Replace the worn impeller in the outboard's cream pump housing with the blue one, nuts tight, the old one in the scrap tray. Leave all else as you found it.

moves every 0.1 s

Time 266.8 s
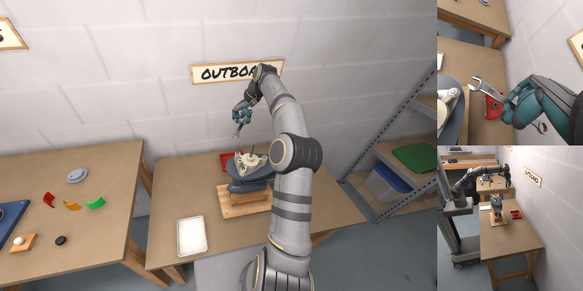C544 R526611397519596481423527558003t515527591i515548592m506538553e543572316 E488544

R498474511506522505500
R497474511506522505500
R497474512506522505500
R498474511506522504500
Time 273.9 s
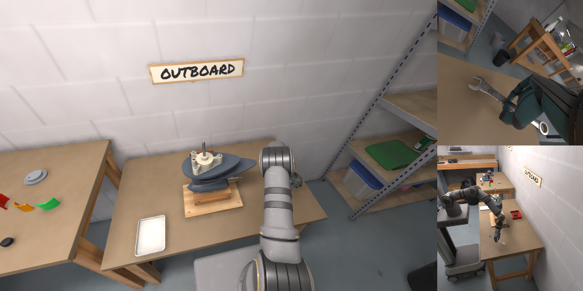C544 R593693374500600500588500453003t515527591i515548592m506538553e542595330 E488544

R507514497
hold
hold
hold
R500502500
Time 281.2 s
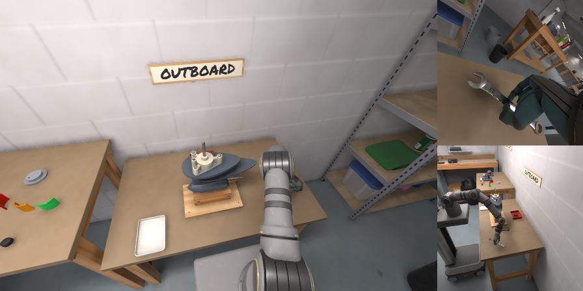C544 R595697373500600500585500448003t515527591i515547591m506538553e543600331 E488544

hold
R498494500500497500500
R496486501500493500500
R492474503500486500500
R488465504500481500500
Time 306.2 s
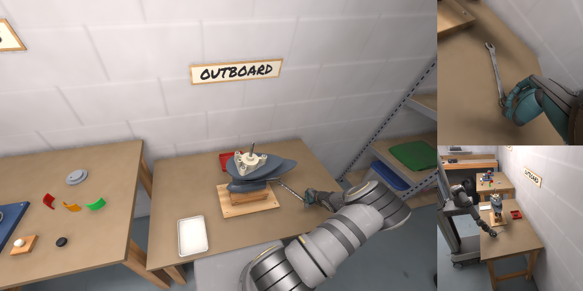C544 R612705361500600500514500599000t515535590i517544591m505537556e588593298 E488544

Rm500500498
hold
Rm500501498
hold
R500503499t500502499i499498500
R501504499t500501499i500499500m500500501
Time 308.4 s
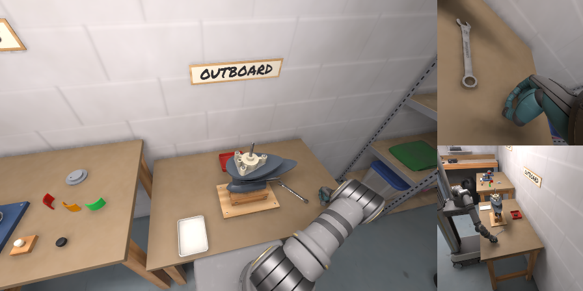C544 R631706364500600500514500599000t514535591i516544591m505537554e586602305 E488544

R515501503
R515500502m500500502
R512500502
R509499501m500500501
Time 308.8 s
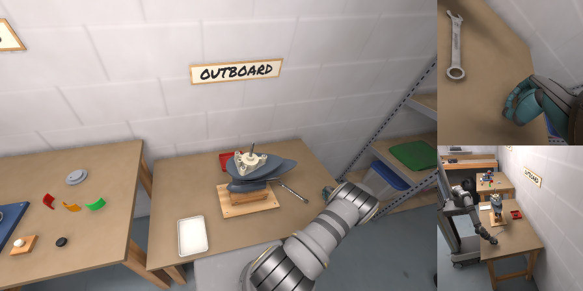C544 R636706365500600500514500599000t514535591i516544591m505537556e587607306 E488544

R504500501i501499499
hold
hold
hold
R500497500t501499499i499500500m500500501
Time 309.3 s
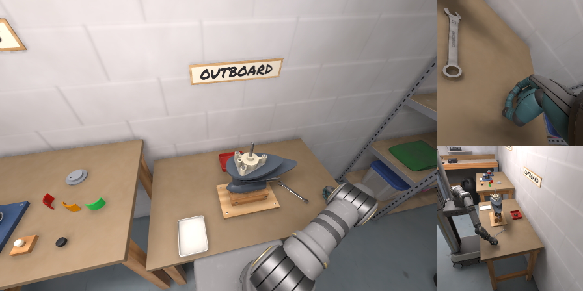C544 R637706365500600500514500599000t514535590i517544591m505537557e587608306 E488544

R500494500t500493500i499507500m500500503
R499489501t500486500i498514500m500500505
R496486502500501501500t499485501i498515500m500500502
R488486506500503501500i498510500m500500503
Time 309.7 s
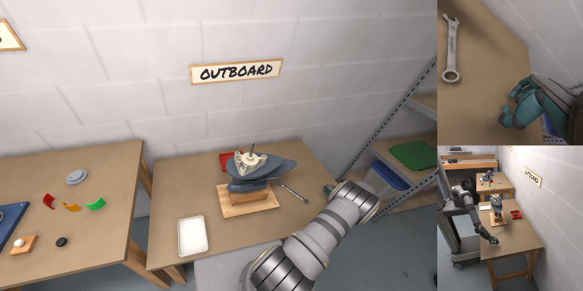C544 R636702365500600500514500599013t514522591i515558591m505537561e586605306 E488544

R480488510500506500500t500495500i499504500
R471491515500509500500
R466492517500510500500t500501500i500499500
R463493518500511500500t500501500
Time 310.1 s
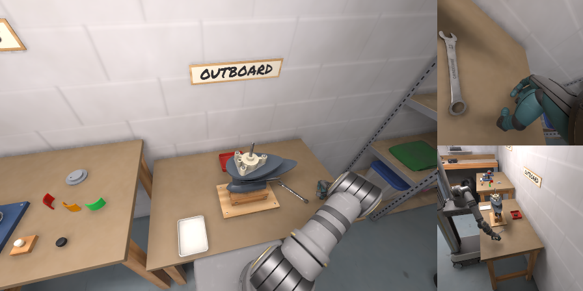C544 R627699370500600501524500597016t514519591i514559591m505537562e583597307 E488544

R462493517500511500500
R464494517500510500500e497485495
R465495515500509501500e490487504
R470496512499508501500e479488516
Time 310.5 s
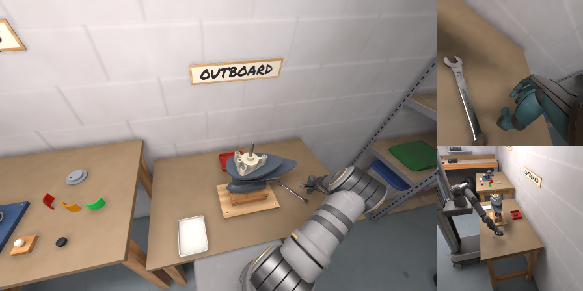C544 R614697376500600501536500593015t514520591i514559591m505537562e581591307 E488544

R477497510499506500500e473489522
R486497507500504500500e479493517
Re488496509
hold
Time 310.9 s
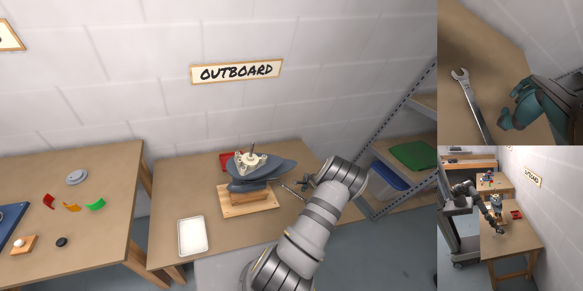C544 R610696378499600500540500592015t514520591i514559591m505537562e574588313 E488544

hold
hold
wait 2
R501501495500501500500t500497500i500503500
R501502488500502499500
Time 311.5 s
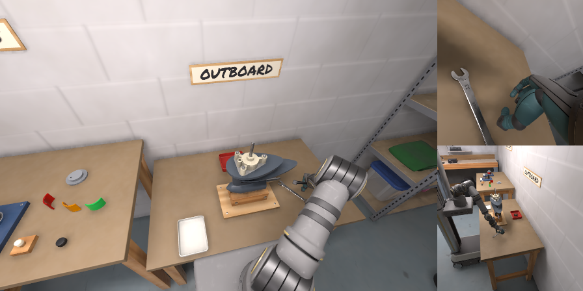C544 R610697377499600500540500591016t514520591i514559591m505537562e573588313 E488544

R502504478500504499500e489494505
R504505470500506499500e489493505
R505506465499507500500e491494503
R505508465499506500500e492496504
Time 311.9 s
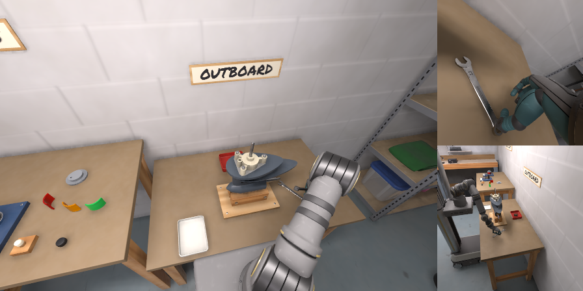C544 R611698368500600500546500589019t514517591i514562591m505537562e569586315 E488544

R504511473499504500500e495502504
R503514482500503499500e498507506
R501516491e500511506
R500515496500501500500e501512506
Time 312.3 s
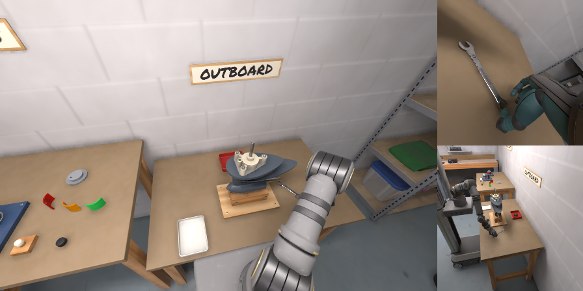C544 R612703361500600500550500587019t514517591i514562591m505537562e568588317 E488544

R500512499
R500510500
R500507501
hold
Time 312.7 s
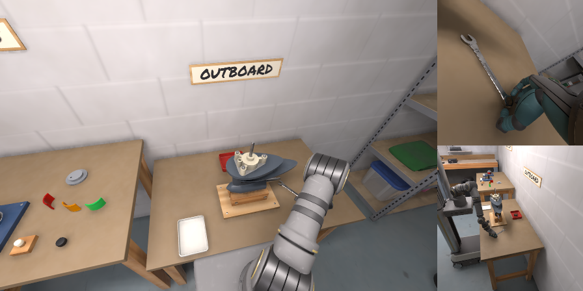C544 R612707360500600500550500587019t514517591i514562591m505537562e569591318 E488544

R499502500
R499501500
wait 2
Rt500505500i500496501
hold
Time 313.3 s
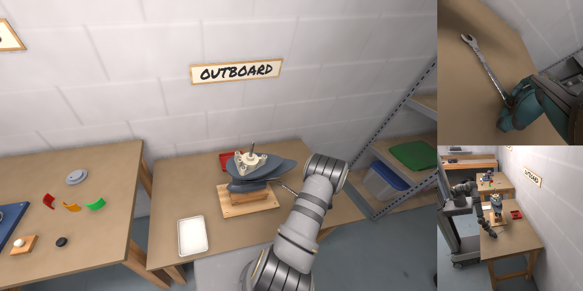C544 R612707360500600500550500587017t514519591i514560591m505537562e568591319 E488544

Ri500495501
Ri501495500
Ri501495500
Rt501501500i501495500
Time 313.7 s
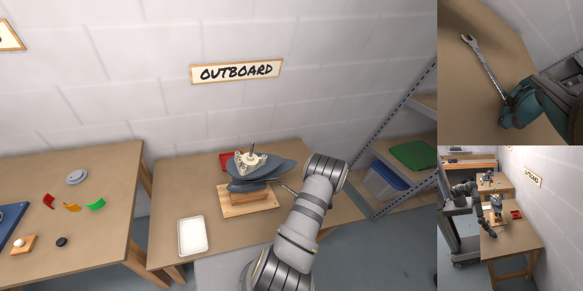C544 R612707360500600500550500587011t514522591i515555591m505537562e568591319 E488544

Rt500502500i500495500
Rt501503500i500498500
Rt500500499
Rt500503499i500497499m500500498
Rt500505498i501495498m500500497
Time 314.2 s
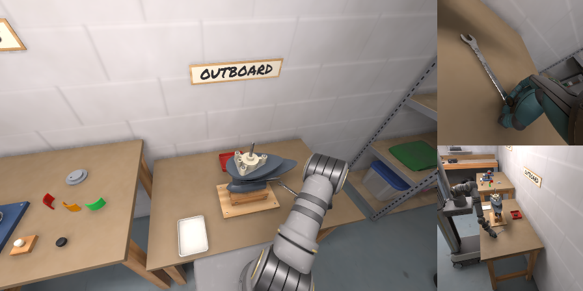C544 R612707360500600500550500587009t514523590i515553591m505537562e568591318 E488544

hold
Rt500506498i501494498m500500497
Rm500500497
hold
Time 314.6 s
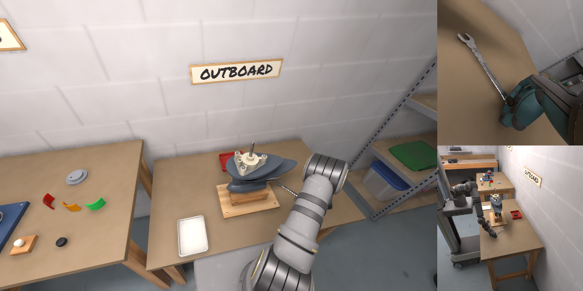C544 R612707360500600500550500587008t514524590i515552591m505537558e568591318 E488544

R500500500m500500497
R503499500500498500500
R508499501500494500500
R515498502500489500500t501505498m500500498
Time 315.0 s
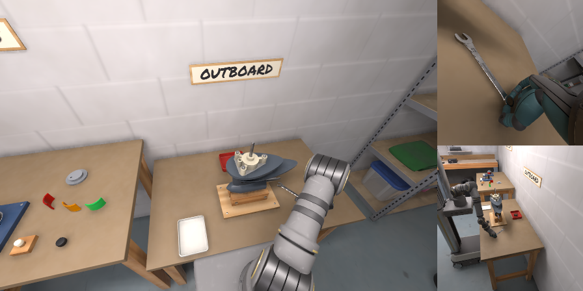C544 R613707360500600500548500588007t514524590i515552591m505537555e570591318 E488544

R522499503500485500500
R527499503500481500500e532512476
R530499502500480500500m500501498e529518480
R532498502500479500500
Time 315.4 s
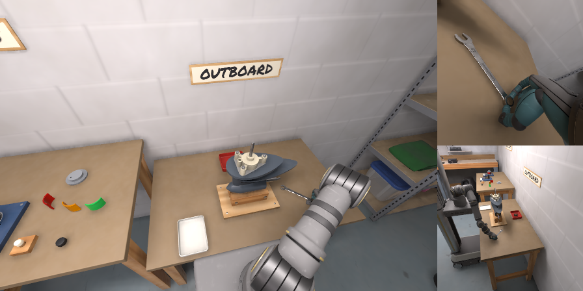C544 R622706362500600500529500596008t514524590i515552591m505537554e580595311 E488544

R531499502500479500500
R530500502500478500500
R530500501500478500500
R528500501500480499500
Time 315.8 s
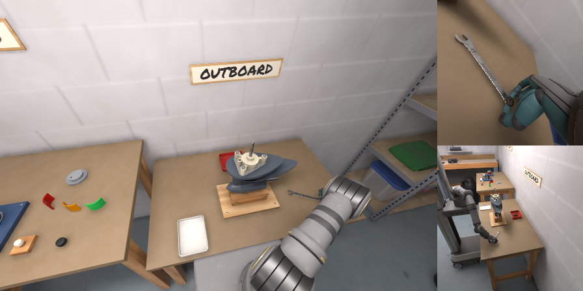C544 R632706362500600501504499600008t514524590i515552591m505538552e584606309 E488544

R524501501500483499500
R517501501500488499500
R510501501500493500500
hold
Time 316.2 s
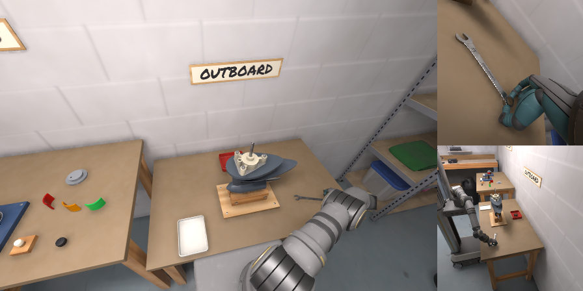C544 R639707363500600500487500599008t514524590i515552591m505538552e587618307 E488544

hold
hold
hold
Rt500503499i500497499
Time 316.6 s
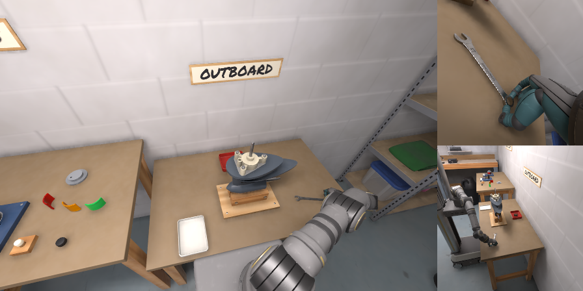C544 R640707363500600500486500599008t514524590i515552591m505538552e587619307 E488544

Rt501500500i500499500
Rt500499500i500501500
Rt500498500i500502500
Rt500497500i500503500
Rt499496500i499503500
Rt499493500i499508500m500499504
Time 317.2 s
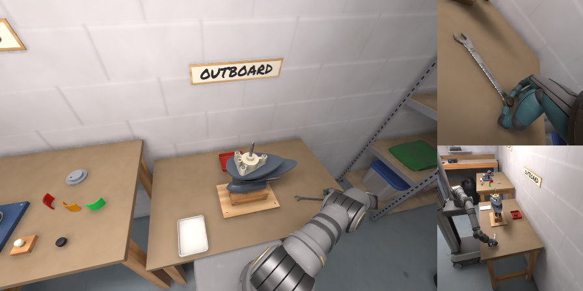C544 R640707363500600500486500599012t514521591i515555591m505538552e587619307 E488544

Ri499508500m500500505
Rt500495500i499508500m500500506
Rt500499500i499505500m500500505
Rt501502500i500502500m500499505
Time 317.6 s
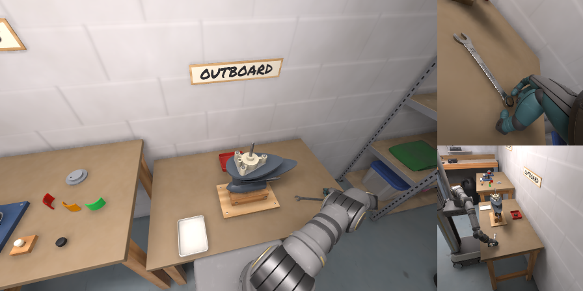C544 R640707363500600500486500599022t513515590i514563591m505537559e587619307 E488544

Ri500498500
R500500500500499500500t501505499i501494499m500499500
R500498500t500506499i501493499m500500497
R499495500i501494499
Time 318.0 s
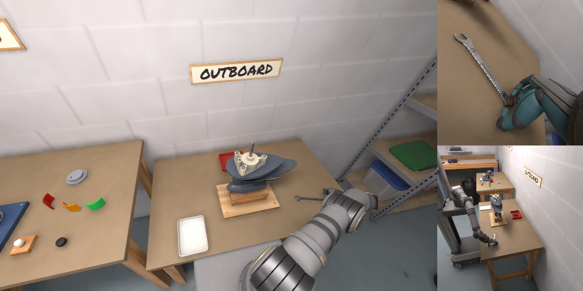C544 R640707363500600500486500599015t514520590i514559590m505536560e587619307 E488544

R498491501t500498500i500502501m500500502
R493489502500502500500t500497501
R486487504500505500500
R477487505499509500500
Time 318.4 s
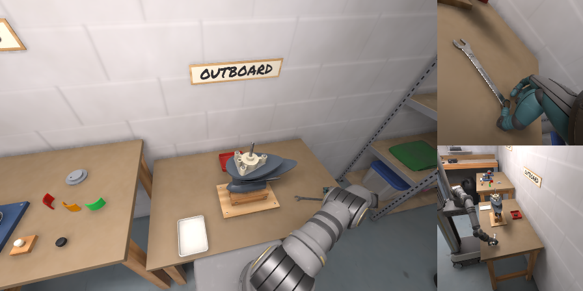C544 R638703363500600501488499599016t514519590i514560591m505536562e586613308 E488544

R469487506499512500500t500499500
R465487506499514500500
R463487506500514500500
R467488505500513500500
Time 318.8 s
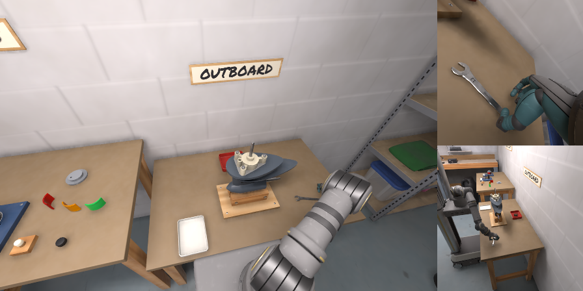C544 R627699365500600500503500600017t514518590i514560591m505536562e581597310 E488544

R474491503500510500500
R483494502499506500500
hold
hold
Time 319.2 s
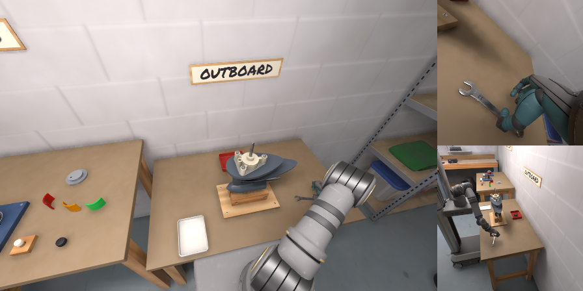C544 R620696366501600500513500599017t514518590i514560591m505536562e578590310 E488544

hold
R500500500
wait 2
R499503499t500501500i500499500
R499507498500498500500t500504499i500497499m500500499
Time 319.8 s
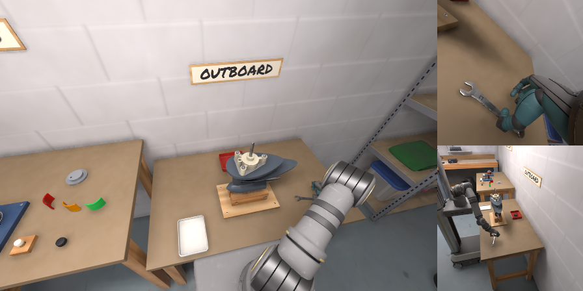C544 R619697366501600500512500599016t514519590i514560591m505536562e578591310 E488544

R498512496501497501500t500501500i500499500m500501500
R498516496501495501500t500503500i500497500m500500499
R498518496t500499500i500500501m500500501
R499519497500497500500
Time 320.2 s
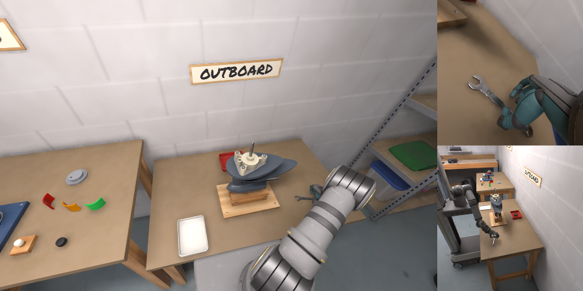C544 R619703364500600500508500600014t514520590i514558591m505536562e580594310 E488544

R500515498t500499500
R500512500
R499508500
R500505501
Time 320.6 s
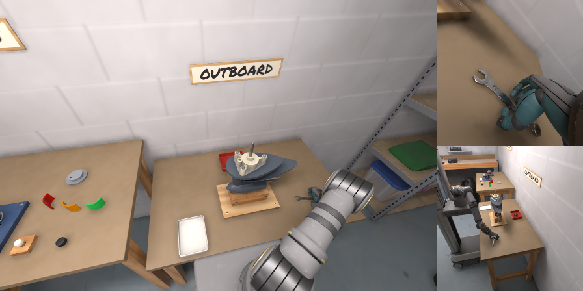C544 R619707364500600500507500600015t514520590i514558591m505536563e581598310 E488544

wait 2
Ri499501501
Ri499502501
hold
Rt500503500i500498501
Rt500505500i500496501
hold
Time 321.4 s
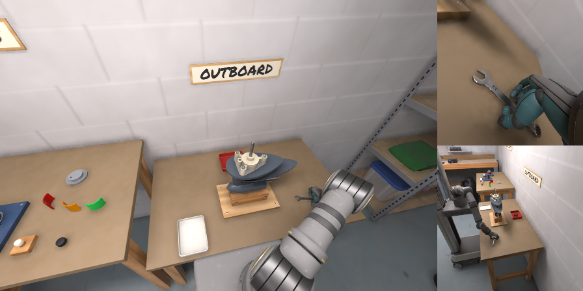C544 R619707364500600501507499600011t514523590i514556591m505536563e581598310 E488544

Ri501495500
Rt501502500i501495500
Rt501502500
R499501499i500496501
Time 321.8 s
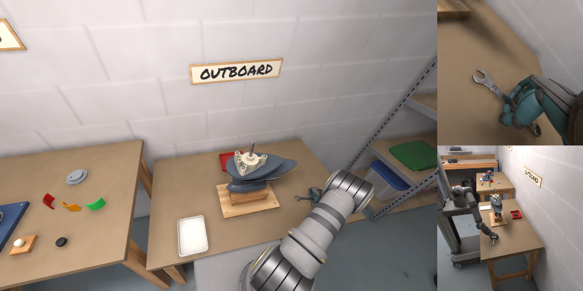C544 R619707364500600501507499600005t515525590i515551591m505536563e581598310 E488544

Rt500503501i500496501
Rt500503500
Rt500500499i500499499m500500499
Rt500503498i500498498m500500498
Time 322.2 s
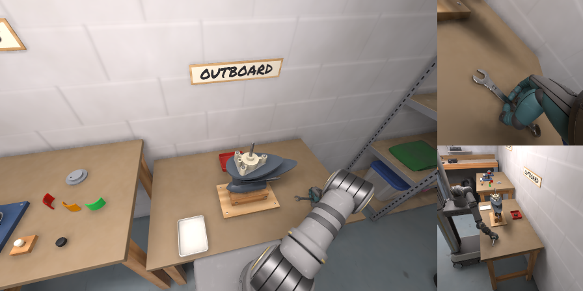C544 R619707364500600501507499600004t515526590i515549591m505536562e581598310 E488544

Ri500497498m500500497
Rt501504499i501496499
Rm500500497
Rm500500497
R499500500t500504499i500496499
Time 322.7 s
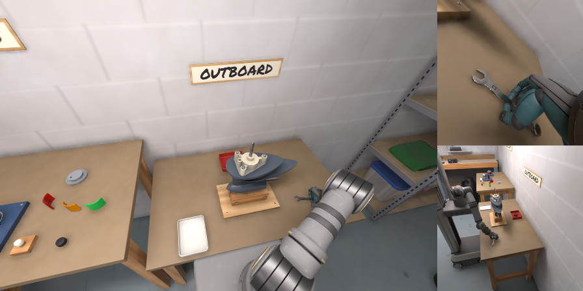C544 R619707364500600501507500600003t515527590i516548591m505536558e581598310 E488544

R499499500m500500497
R499496500
R500493500
R500490501m500500498
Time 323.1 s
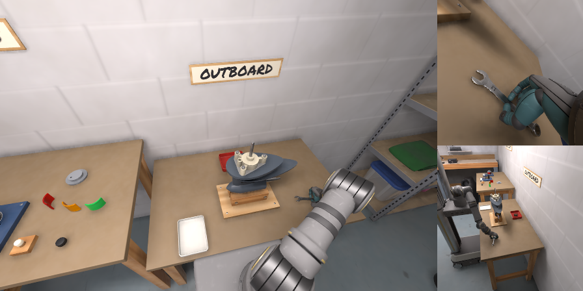C544 R619705364500600500507500600003t515527590i515548592m506536555e581597310 E488544

R500487501
R500484500e493488502
R500481500
R500482500
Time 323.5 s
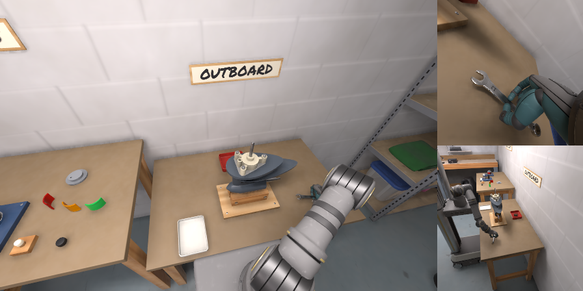C544 R619700364500600500507500600003t515527590i515548592m506536554e579593310 E488544

R499486500i501496498m500501501
hold
R500496501
Rt501505498i501496498
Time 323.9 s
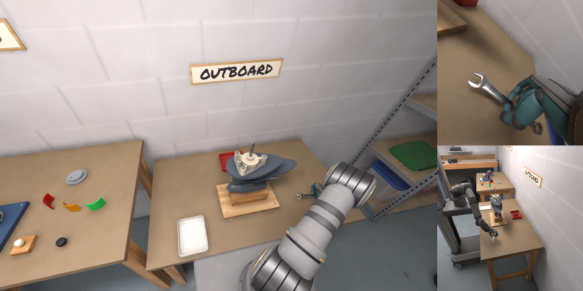C544 R619697364500600500507500600003t514527591i516547591m506537555e578591310 E488544

hold
Rt501506498m500500499
R499498500500499500500
R498492500500497500500
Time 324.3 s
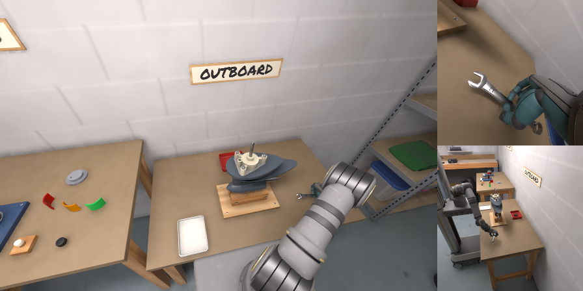C544 R619697364500600500506500600002t515527591i516547591m506537554e578591310 E488544

R496482499500495500500
R493466499500491501500t501506497m500501499
R490451499499487501500
R487442499499484501500
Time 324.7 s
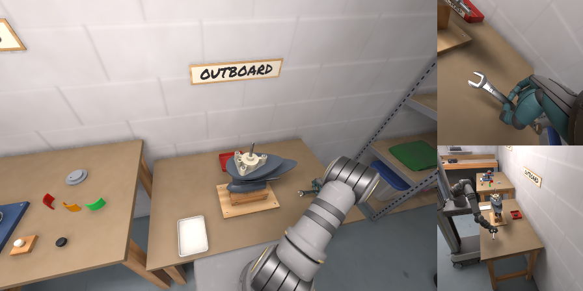C544 R616685364499600500495500600003t515527591i516547591m506538553e575584309 E488544

R486438499499483501500
R487437500500483501500
R486437501500483501500
R484439503500483501500
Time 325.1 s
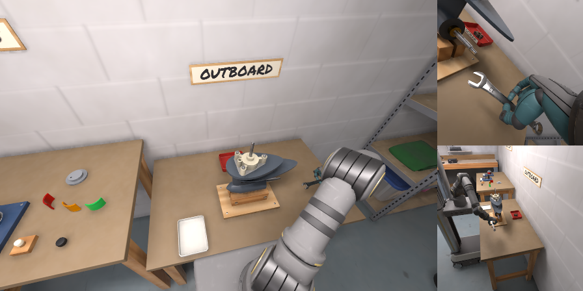C544 R612663364499600500475500597003t515527591i516547591m506538553e568573305 E488544

R479442506499483500500
R472447512499484500500
R465452517500485500500
R459456521500485500500
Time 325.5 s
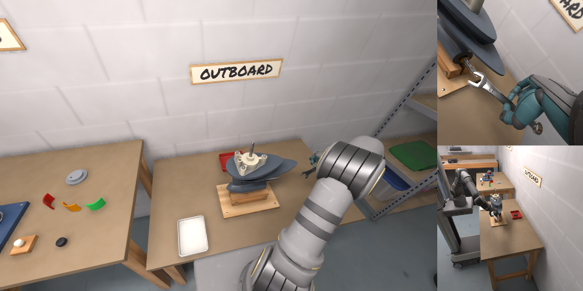C544 R602645368499600499457500590003t515527591i516547591m506538553e562566302 E488544

R457458522500485500500
R456458523500485500500t501506496i500497500
R456459523500486500500
R455462523499486499500
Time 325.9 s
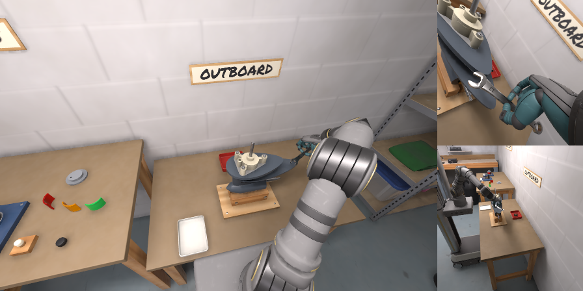C544 R587631375500600499442501581003t515527591i516548592m506538553e555562301 E488544

R455467523497486498500
R454478523494486495500
R453489524491487493500
R453498524489488491500
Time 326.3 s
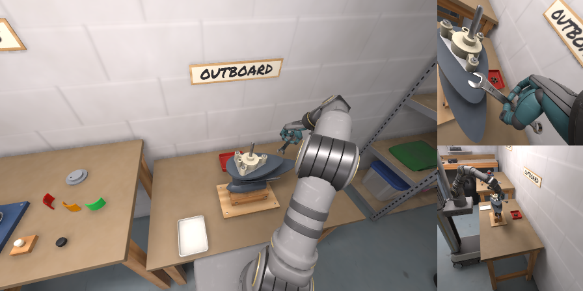C544 R571624383507599492429510570003t515527591i516548592m506538553e550562303 E488544

R455501523488489490500
R463503518490491491500
R473502513493493493500
R485501507
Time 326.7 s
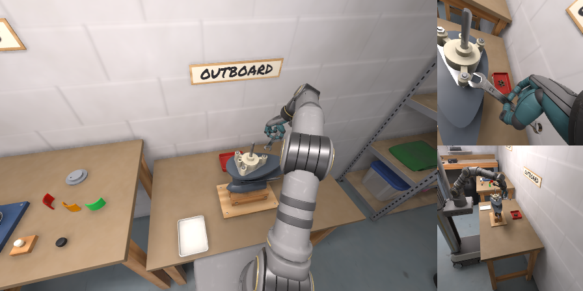C544 R559624389518597482424526560003t515527591i516548592m506538553e545566310 E488544

hold
hold
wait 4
R501500500499500500500
hold
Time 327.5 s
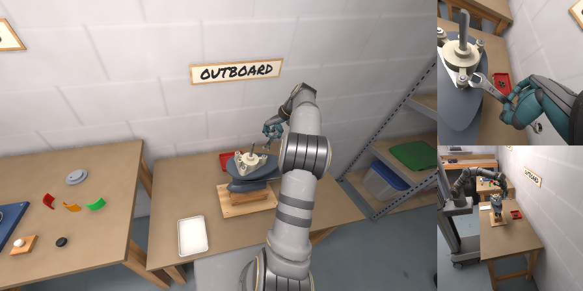C544 R558624389519596482424526559003t515527591i516548592m506538553e544567311 E488544

hold
hold
hold
R499502500500499501500
R498505499500498501500
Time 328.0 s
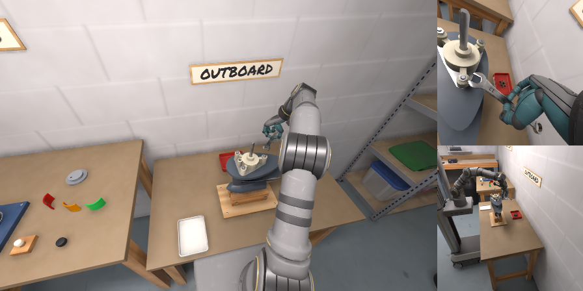C544 R558625389519596481423526559003t515527591i516548592m506538553e544568312 E488544

R497510499499497503500
R496513499499496503500
R496513497498496503500
R496510495499497502500
